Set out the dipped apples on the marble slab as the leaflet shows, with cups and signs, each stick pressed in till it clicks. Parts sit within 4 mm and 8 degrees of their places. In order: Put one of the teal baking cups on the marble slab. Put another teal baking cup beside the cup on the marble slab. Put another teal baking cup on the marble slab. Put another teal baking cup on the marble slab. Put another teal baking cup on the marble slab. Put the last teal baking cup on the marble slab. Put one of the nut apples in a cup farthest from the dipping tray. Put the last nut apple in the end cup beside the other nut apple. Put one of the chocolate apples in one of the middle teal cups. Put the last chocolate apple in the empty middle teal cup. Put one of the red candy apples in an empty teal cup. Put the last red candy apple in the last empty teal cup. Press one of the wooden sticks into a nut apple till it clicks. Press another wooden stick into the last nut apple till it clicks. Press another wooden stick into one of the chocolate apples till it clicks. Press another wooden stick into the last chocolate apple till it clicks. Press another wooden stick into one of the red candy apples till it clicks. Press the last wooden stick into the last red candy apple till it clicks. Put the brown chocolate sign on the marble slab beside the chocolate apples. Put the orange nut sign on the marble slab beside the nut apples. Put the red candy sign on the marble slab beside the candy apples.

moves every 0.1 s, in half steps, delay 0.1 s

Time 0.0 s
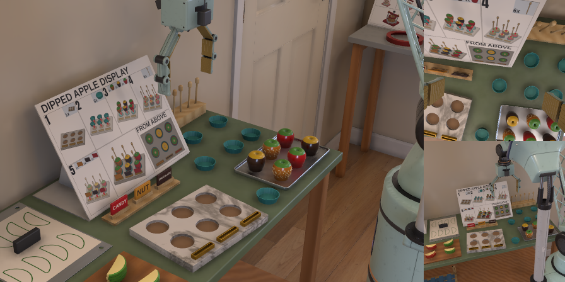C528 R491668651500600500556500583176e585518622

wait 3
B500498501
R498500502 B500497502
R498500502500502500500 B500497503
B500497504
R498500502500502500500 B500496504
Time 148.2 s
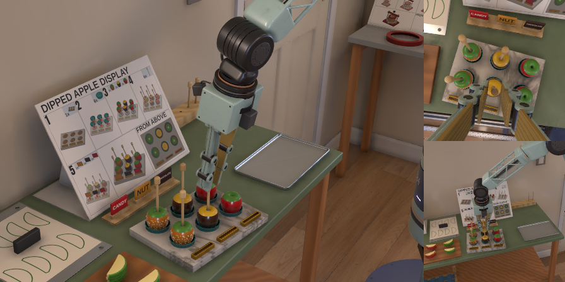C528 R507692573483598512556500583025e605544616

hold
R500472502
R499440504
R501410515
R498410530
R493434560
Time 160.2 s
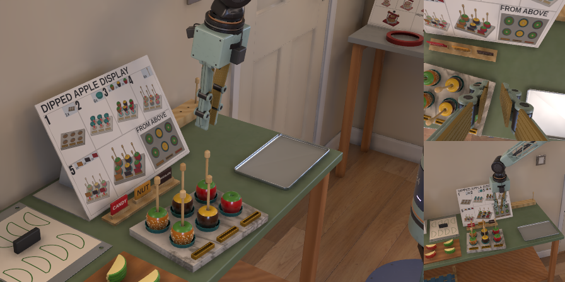C528 R504676623488599507555501583025e611530647

R495510609502500502500
R493512609
R493508609
R493510609
R493510609503502503500
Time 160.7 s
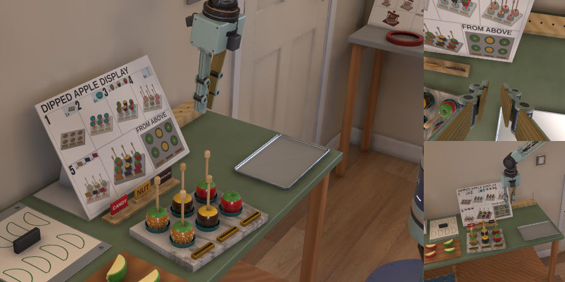C528 R503679652487599506555502583025e610529661

R495510609503502503497
R496510607
R493510609
R493510609502500500500
R493508609502500502500
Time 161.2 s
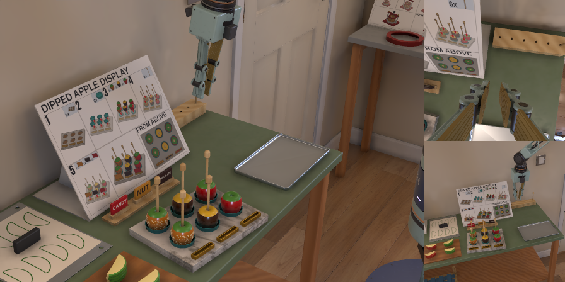C528 R501682681486599506555503583022e609529674

R493510609
R494510607
R494512607
R494510607503502503500
R495510609
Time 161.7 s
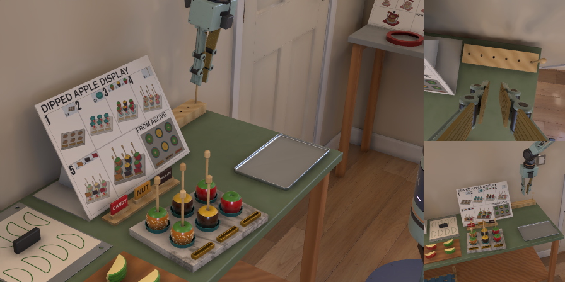C528 R499684710485599505556504583022e606531688

R495510609
R494512605
R494514597
R495518571
R498522540
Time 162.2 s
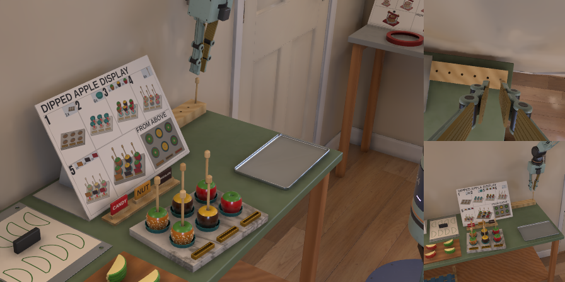C528 R498688735484599505556505583022e603536702

R499518514
hold
hold
hold
R500514500
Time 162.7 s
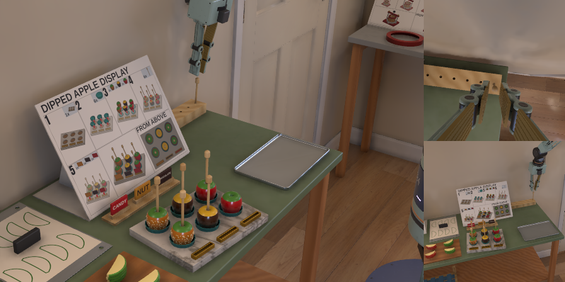C528 R498690737484598507556504583022e602537702

R500528500
R500536500
R500534500
R500526500
R500520500500500500478
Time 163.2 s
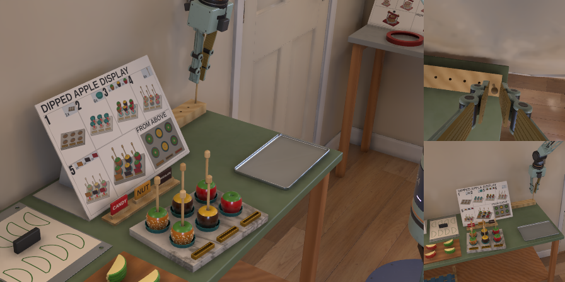C528 R498698737484598507556503583022e598540703

R500510500
R500506500
hold
hold
hold
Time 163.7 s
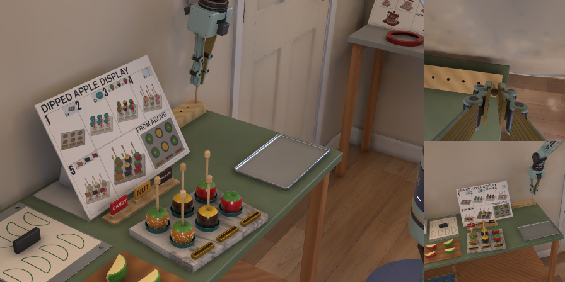C528 R498699737484598507556503583012e598540704

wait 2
R502474500
R502444500
R506414491
R507410477
R510422445
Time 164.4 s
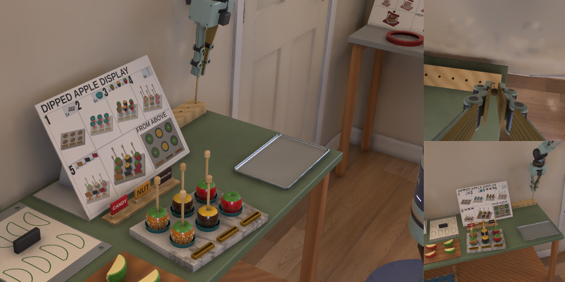C528 R499687736483598507556504583012e606534700

R510446412
R513474392501498496500
R514486386
R514498384
R514502384497500497500
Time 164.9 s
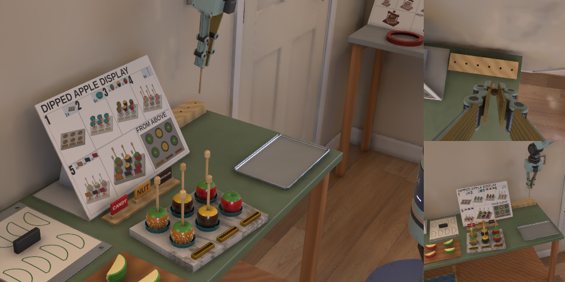C528 R502676712484598509556502583012e613527686

R514504384
R514506386
R516504385
R516504385497500497500
R516504385
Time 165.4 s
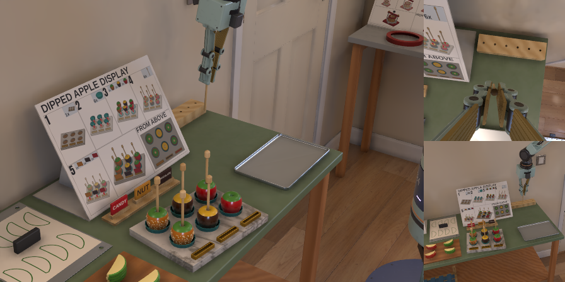C528 R506677681485598509556501583012e616525672

R518506387
R518506387497498497500
R518506385
R518506385
R518504385497500497500
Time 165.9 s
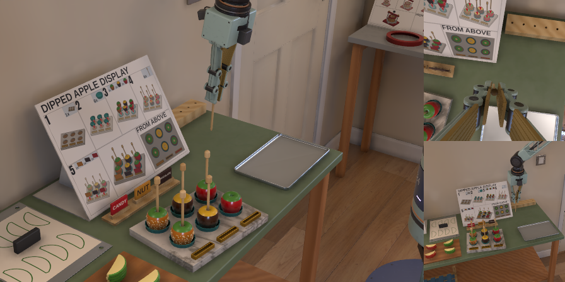C528 R511678651486599509556500583012e617525658

R518504385
R518506385
R518506385497498497500
R518506385
R518506385497500497500
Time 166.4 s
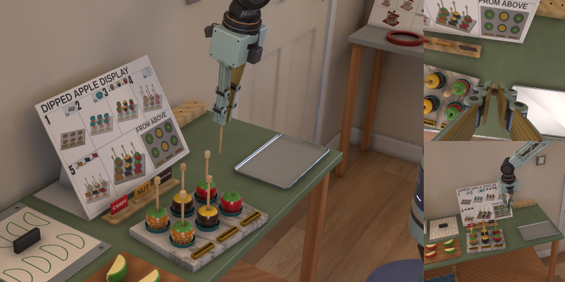C528 R515678621487599510556499583012e617527644

R518506387
R515508389
R516510395
R512516423
R508520453
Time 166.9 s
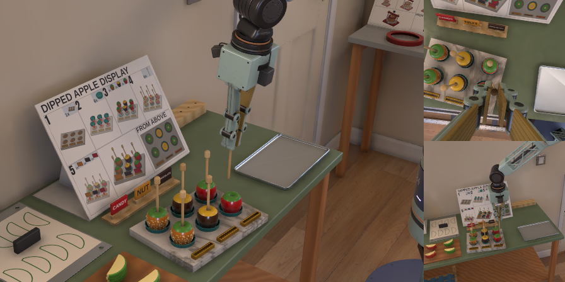C528 R520680593488599510556499583012e616531630

R502516480
hold
hold
R500500500
R500502500
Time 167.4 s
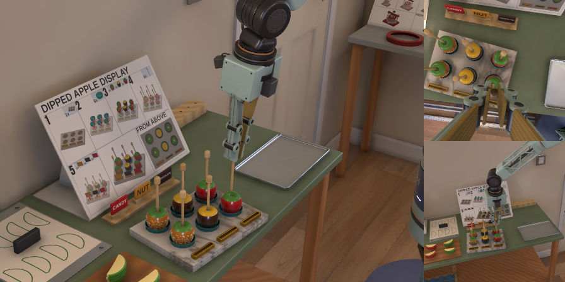C528 R521682589488599508556500583012e616532630

R500504500500500498500
R502506500
R500510500
R500512500
R500512502
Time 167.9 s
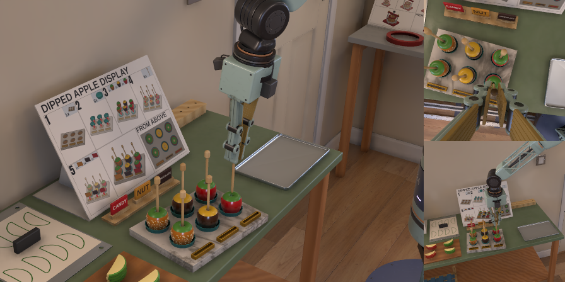C528 R521684589489599508556500583012e615533629

R502510502
R500512500
R500512500
R500512500
R500512500
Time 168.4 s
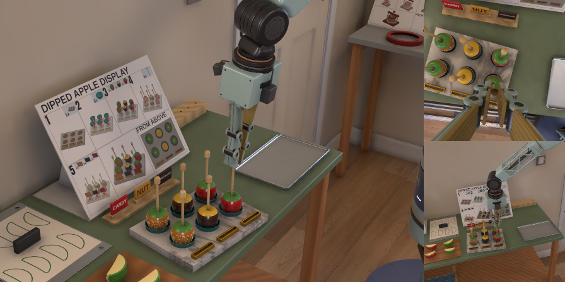C528 R521687589489599508556500583012e614533628

R500514500
R500516500
R500514500
R500516500
R500518500
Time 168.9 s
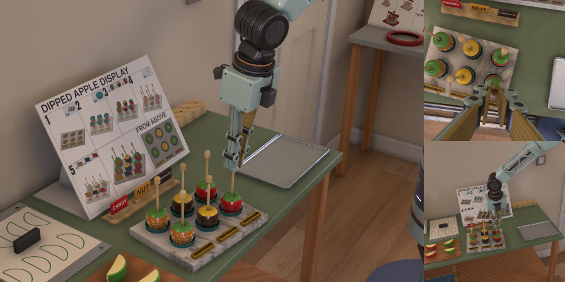C528 R521689589488599508556500583011e613534628

R500522500
R500522500
R500518500
R500518500
hold
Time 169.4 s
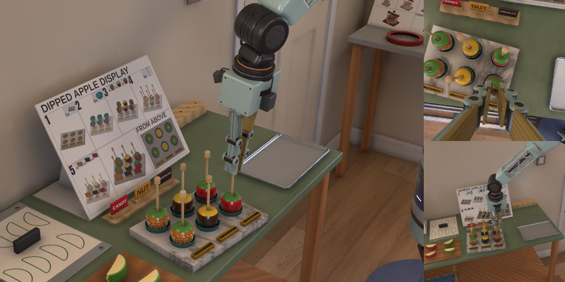C528 R521691589488599508556500583012e612535627

hold
hold
R500506500
R500502500500500498513
hold
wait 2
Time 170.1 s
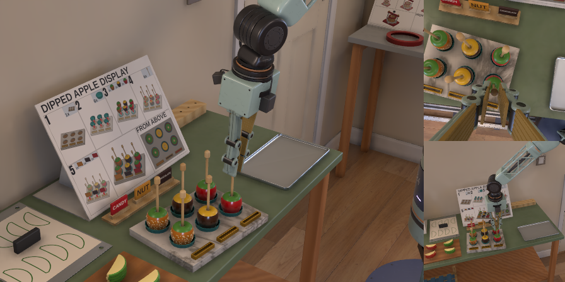C528 R521692589489599508556499583024e611535627

R500498500
hold
hold
hold
R495474505498500500500
R485450511498500500506
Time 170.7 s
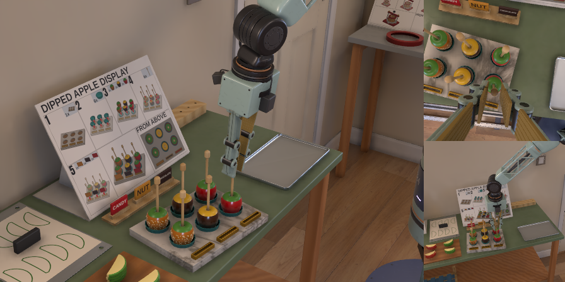C528 R521692589489599508556499583025e612535628

R463438529497500497500
R442450543497502495516
R424470558497502493500
R419488563497502493512
R414506566497502495500
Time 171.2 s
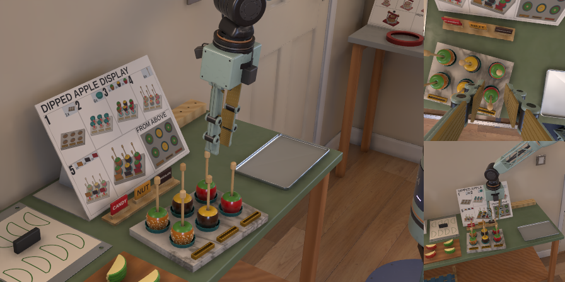C528 R508679599493600505556500583044e606536636

R417514564497502495512
R419526563497502497500
R422542559497502497508
R431558553498502498500
R441574545498502500500
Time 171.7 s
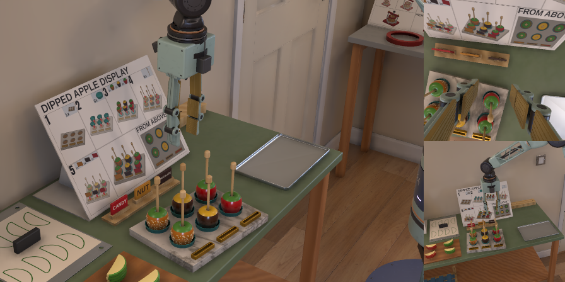C528 R486685615499600501558500582068e587549643

R458586532498502500500
R473588521
R486574509
R497552503
R500528502
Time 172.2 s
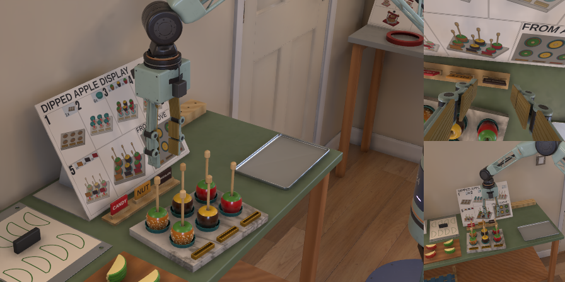C528 R478706622501600500559499581068e575560645

hold
hold
hold
R500514500
R500528500500502500500
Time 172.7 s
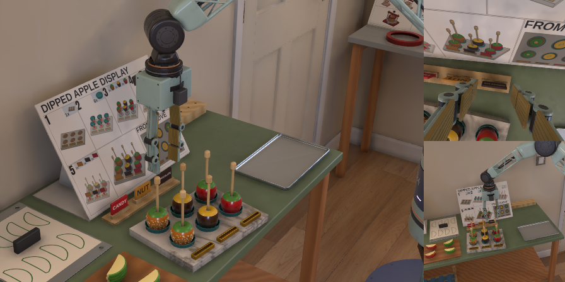C528 R478708622500600500559500581068e575560644

R500538500
R500534500
R500524500
R500518500500500500472
R500510500
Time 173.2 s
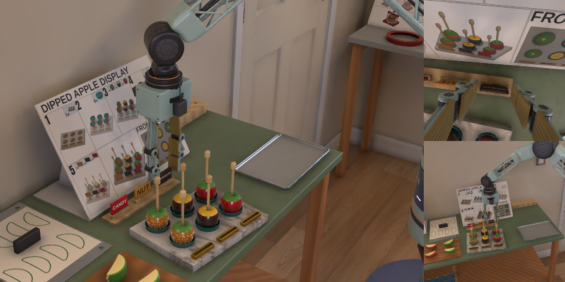C528 R478716622500600500559500580068e572564644

R500508500
hold
hold
hold
hold
R500476498
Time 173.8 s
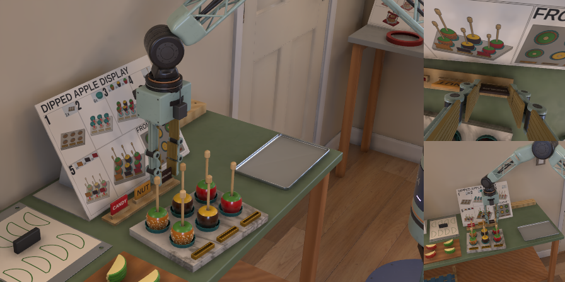C528 R478717622500600501559499580055e572564644

R500450498
R505418495498500500500
R509408488
R515398477497502495500
R522402466497504493500
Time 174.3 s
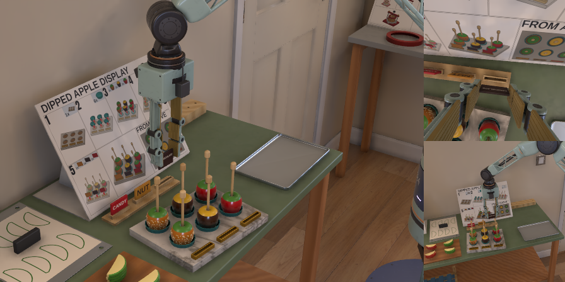C528 R480697619499600499560501580055e580555645

R530412455
R537418442497502493500
R545432432497502493500
R551444425497502493500
R554458418497504493500
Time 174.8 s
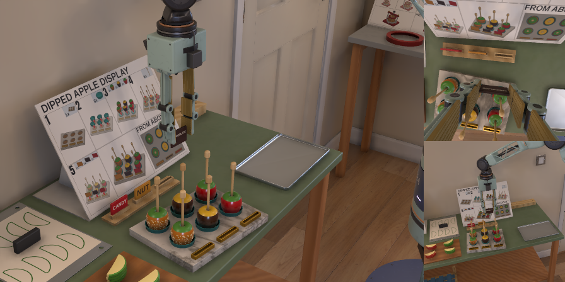C528 R490677603503600497562500579055e591546640

R557466414495504493500
R558480412
R560492412495502495500
R560510411495502495500
R557528414495502493500
